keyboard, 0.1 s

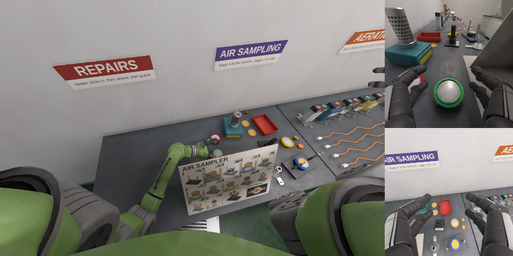R 564 214 329, -9 58 81, 99 0 11, 67, tips 18 -41 147, 18 41 147, -18 41 146, -18 -42 146. L 152 672 317, 91 37 20, 22 0 -98, 86, tips 18 51 147, 18 -51 147, -18 -51 147, -18 51 147. Base. Camera 739, 0 82 57, 100 0 0

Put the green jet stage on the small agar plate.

R> x1 L> f1
